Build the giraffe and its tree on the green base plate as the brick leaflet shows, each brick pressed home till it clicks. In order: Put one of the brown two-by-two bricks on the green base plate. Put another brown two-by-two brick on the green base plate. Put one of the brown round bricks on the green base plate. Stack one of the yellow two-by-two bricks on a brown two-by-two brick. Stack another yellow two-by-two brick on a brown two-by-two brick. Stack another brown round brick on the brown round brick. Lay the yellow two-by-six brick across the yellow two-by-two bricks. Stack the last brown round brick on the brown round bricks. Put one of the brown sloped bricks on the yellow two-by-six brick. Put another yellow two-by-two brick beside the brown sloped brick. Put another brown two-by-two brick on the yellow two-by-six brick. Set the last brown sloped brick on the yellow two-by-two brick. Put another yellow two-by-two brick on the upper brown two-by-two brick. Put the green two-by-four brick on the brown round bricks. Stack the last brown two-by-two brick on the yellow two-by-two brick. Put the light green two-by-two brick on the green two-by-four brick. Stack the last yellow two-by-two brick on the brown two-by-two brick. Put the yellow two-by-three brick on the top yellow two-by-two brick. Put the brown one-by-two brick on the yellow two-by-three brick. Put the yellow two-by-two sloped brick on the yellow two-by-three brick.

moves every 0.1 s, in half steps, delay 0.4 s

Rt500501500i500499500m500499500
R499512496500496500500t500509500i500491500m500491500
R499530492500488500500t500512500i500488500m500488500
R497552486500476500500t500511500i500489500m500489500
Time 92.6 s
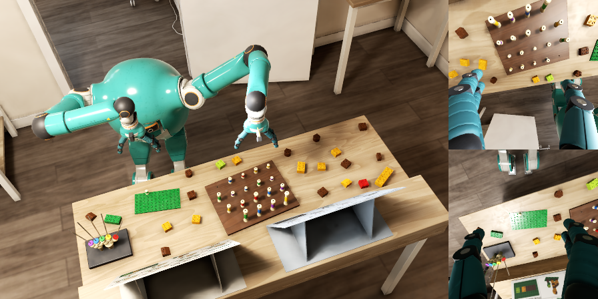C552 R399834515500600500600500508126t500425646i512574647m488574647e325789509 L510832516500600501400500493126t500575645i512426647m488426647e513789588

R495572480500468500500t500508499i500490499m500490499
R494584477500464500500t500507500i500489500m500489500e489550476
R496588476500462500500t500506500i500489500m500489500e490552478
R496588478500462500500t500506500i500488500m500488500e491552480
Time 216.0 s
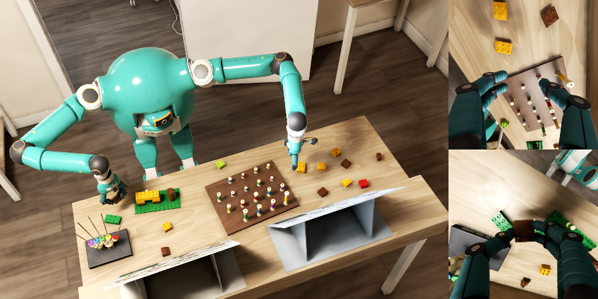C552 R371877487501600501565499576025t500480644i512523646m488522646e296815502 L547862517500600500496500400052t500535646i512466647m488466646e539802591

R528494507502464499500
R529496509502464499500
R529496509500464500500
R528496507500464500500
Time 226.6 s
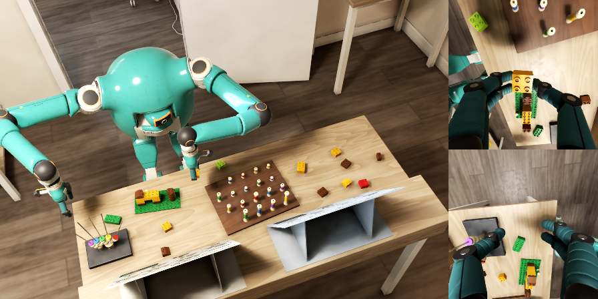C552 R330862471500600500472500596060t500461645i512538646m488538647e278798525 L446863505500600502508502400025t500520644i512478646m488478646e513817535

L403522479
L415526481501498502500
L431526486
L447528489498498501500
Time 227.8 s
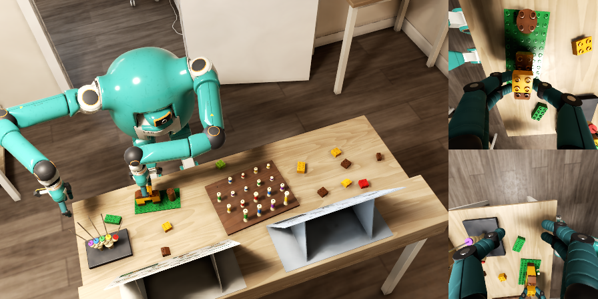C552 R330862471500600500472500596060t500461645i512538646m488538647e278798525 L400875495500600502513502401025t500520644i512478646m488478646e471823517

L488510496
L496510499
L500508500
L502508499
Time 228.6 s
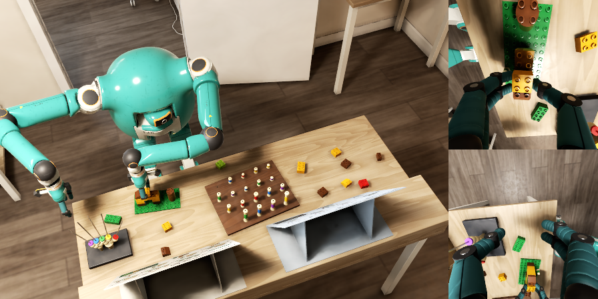C552 R330862471500600500472500596060t500461645i512538646m488538647e278798525 L398878495500600502514502401025t500520644i512478646m488478646e469824517

L501518502
hold
hold
L500508500501500497500t500485495i500513497m500513497
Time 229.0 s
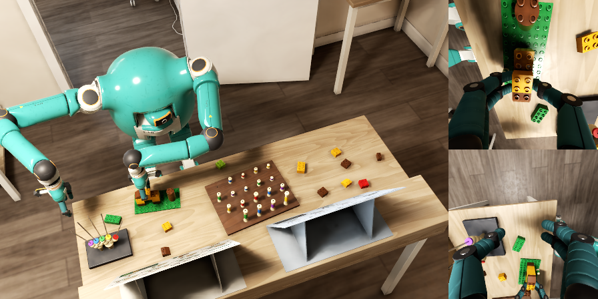C552 R330862471500600500472500596060t500461645i512538646m488538647e278798525 L398879494499600501514501401025t500520644i512478646m488478645e469825517

L500500500t500499500i500501500m500501500
L500500500t500501500i500499500m500499500
Lt500502500i500498500m500498500
Lt500503500i500497500m500497500
Lt500507500i500494500m500494500
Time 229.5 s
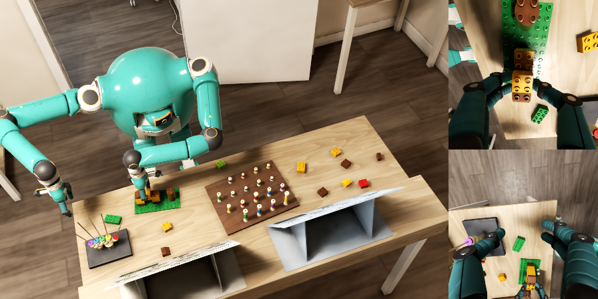C552 R330862471500600500472500596060t500461645i512538646m488538647e278798525 L398879494500600502514502401026t500520644i512478646m488477646e469825517

Lt500508500i500494500m500494500
Lt500506500i500496500m500496500
L501496502t500503501
L509482501t500502501
L522468501t500505501i500496501m500496501
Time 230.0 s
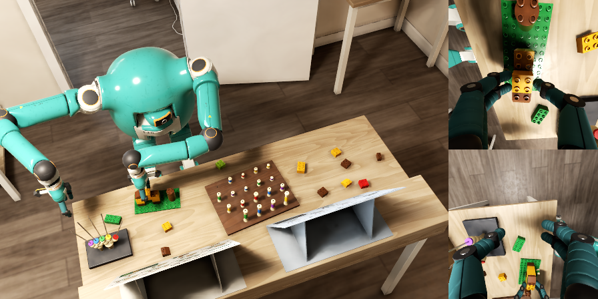C552 R330862471500600500472500596060t500461645i512538646m488538647e278798525 L398879494501600502514502401037t500526645i512472646m488472646e468824517

L549460502500496500500
L575460501500494500500t500503500i500497500
L596466502500492500500
L605474503500490500500
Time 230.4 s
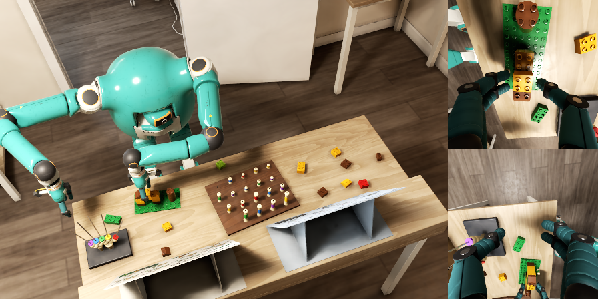C552 R330862471500600500472500596060t500461645i512538646m488538647e278798525 L399877495501600502514502401044t500531645i512470646m488470646e469824517

L610480506502490499500
L610486504502490499500
L610490504502490499500
L610492504500490500500
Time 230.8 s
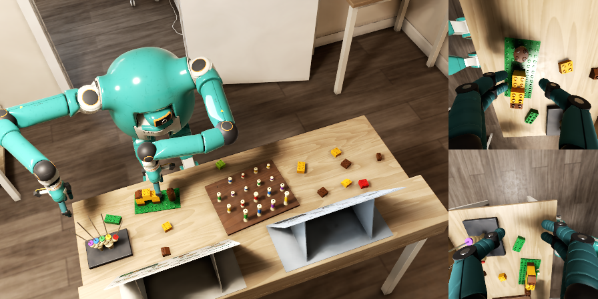C552 R330862471500600500472500596060t500461645i512538646m488538647e278798525 L416869495500600501519501402051t500535646i512467646m488466647e483820519

L611492503500490500500
L612494505502490499500
L610496506502490499500
L610498504500490500500
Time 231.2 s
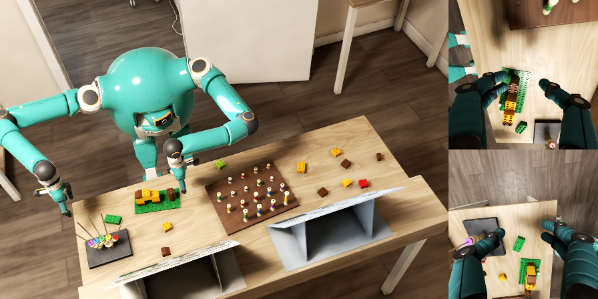C552 R330862471500600500472500596060t500461645i512538646m488538647e278798525 L437866495500600502525502403051t500535645i512466646m488466647e503818528

L611500503499490498500
L610500504499492498500
L599500503500492500500
L584500502500492500500
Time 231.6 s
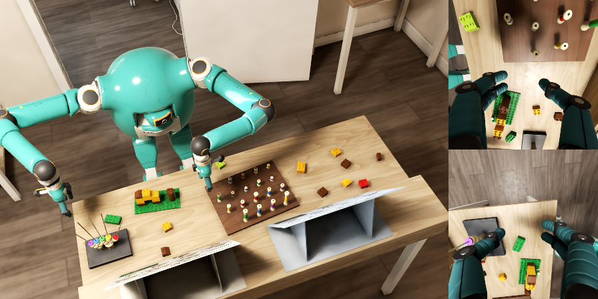C552 R330862471500600500472500596060t500461645i512538646m488538647e278798525 L464865496499600502533502406051t500535645i512466646m488466647e519816541

L562502501501494497500
L540502501
L520502502500498500500
L506500500
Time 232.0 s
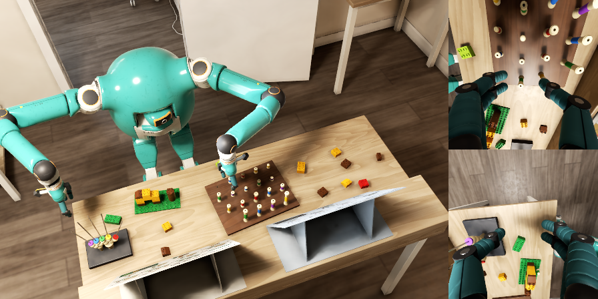C552 R330862471500600500472500596060t500461645i512538646m488538647e278798525 L484865497499600502539502408051t500535645i512466646m488466647e529814555

hold
hold
B501502500
B504508500
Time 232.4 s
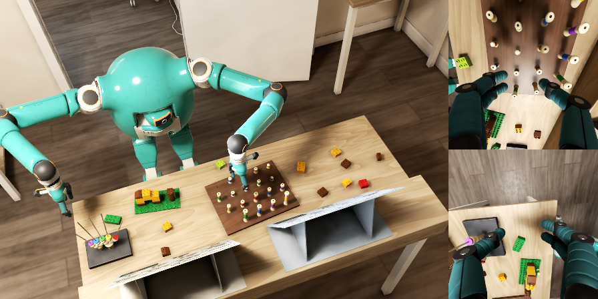C552 R330862471500600500472500596060t500461645i512538646m488538647e278798525 L493865497499600502542502409051t500535645i512466646m488466647e532813560

R502500499 B508517501
L504502501500500500500 B511524501
B513528501
B513528501
B511525501
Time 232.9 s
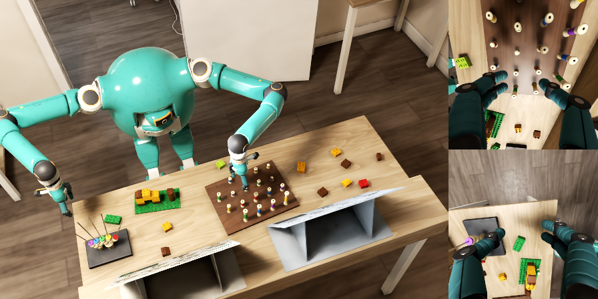C552 R331862471501600500472500596060t500461645i512538646m488538647e279798525 L494865497500600502542502409051t500535645i512466646m488466647e533813559

B508518501
B504509500
hold
hold
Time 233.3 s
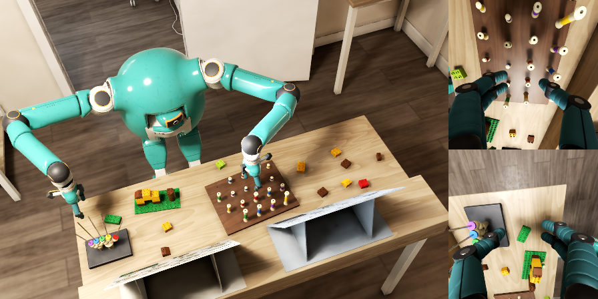C552 R342862469500600500472500596060t500461645i512538646m488538647e291798522 L506865495500600502542502409051t500535645i512466646m488466647e545813558

hold
hold
hold
hold
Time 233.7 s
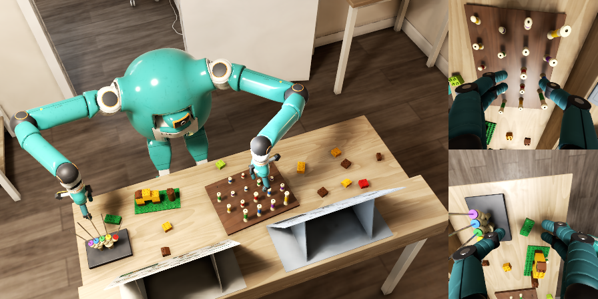C552 R350862468500600500472500596060t500461645i512538646m488538647e297798521 L513865494499600502542502409051t500535645i512466646m488466647e551813557

hold
L515492501500498500500
L535486503
L561488506500494500500
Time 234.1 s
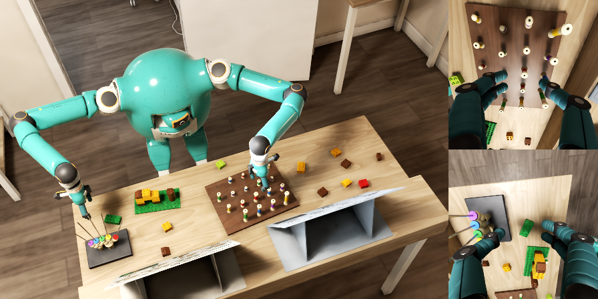C552 R349862468500600500472500596060t500461645i512538646m488538647e297798521 L513865494500600502542502409051t500535645i512466646m488466647e550813557

L584496509500494500500
L599504510500492500500
L605510509499492498500
L605514509497492499500
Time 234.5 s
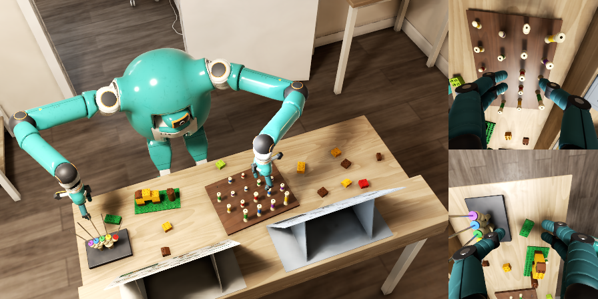C552 R349862468500600500472500596060t500461645i512538646m488538647e297798521 L517863495500600502543502410051t500535645i512466646m488466647e551812559

L605518509497492499500
L605526509499492498500
L603532510499492498500
L599540510499490498500
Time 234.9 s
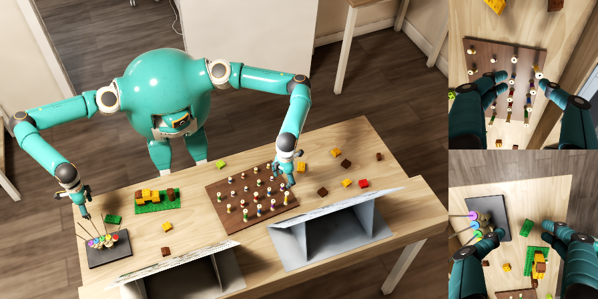C552 R349862468500600500472500596060t500461645i512538646m488538647e297798521 L536864496500600502548502412051t500535645i512466646m488466647e555811567

L594546509499490498500
L577554507499492498500
L557556505499494498500
L533548503
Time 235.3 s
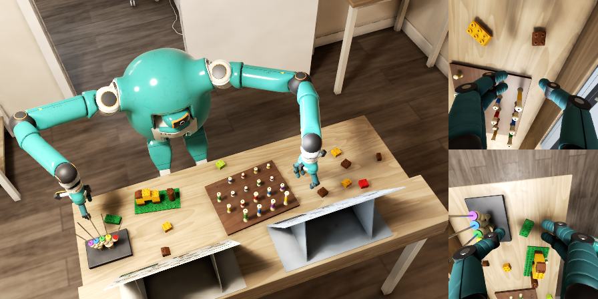C552 R349862468500600500472500596060t500461645i512538646m488538647e297798521 L561870498499600501554501416051t500535645i512466646m488466647e556812572

L515536501
L504520501
hold
L500500500
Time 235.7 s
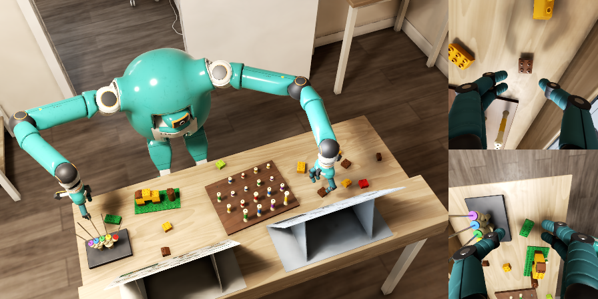C552 R349862468500600500472500596060t500461645i512538646m488538647e297798521 L575880499499600500558501419051t500535645i512466646m488466647e556816571

hold
L500502500m500501500
L503516501t500495499i500503500m500504499
L503532503t500497500m500504500
L503540503t500495500i500505500m500505500
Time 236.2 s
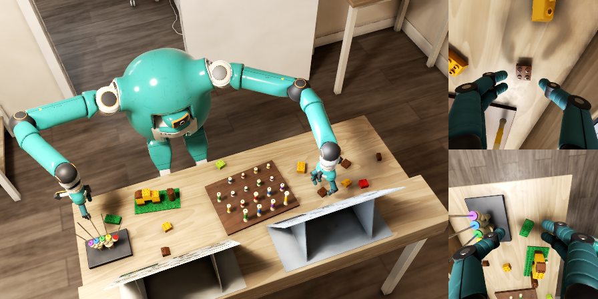C552 R349862468500600500472500596060t500461645i512538646m488538647e297798521 L577885499500600500559500419051t500535645i512466646m488466647e556819570

L501538502t500493499i500506499m500506499
L500528500t500498500i500503500m500503500
L499516498t500495499i500504499m500504499
L500506500t500485496i500512498m500512497
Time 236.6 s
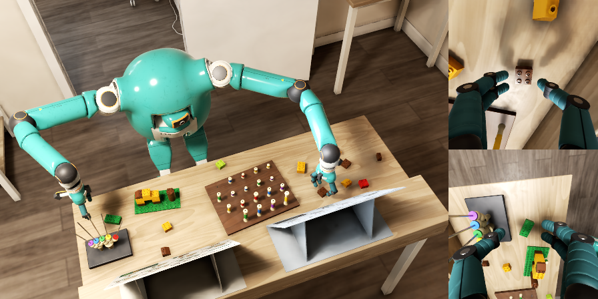C552 R349862468500600500472500596060t500461645i512538646m488538647e297798521 L577889499500600500559500419046t500532645i512468646m488469647e556820570

Lt500497500i500502500m500502500
Lt500491498i500508499m500508499
L500500500t500499500i500501500m500501500
Lt500486495i500511497m500511497
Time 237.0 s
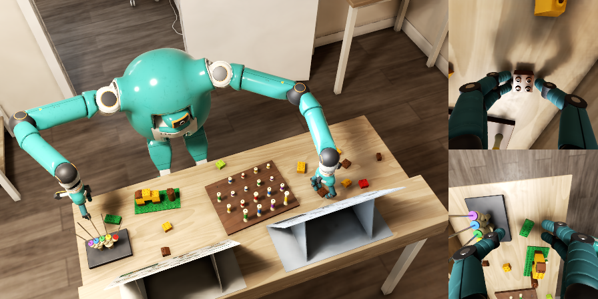C552 R349862468500600500472500596060t500461645i512538646m488538647e297798521 L577895499500600500559500419036t500527645i512473646m488474646e555823569

Lt500475489i500520493m500519493
Lt500471486i500523491m500523491
Li500524491m500524491
Lt500472486
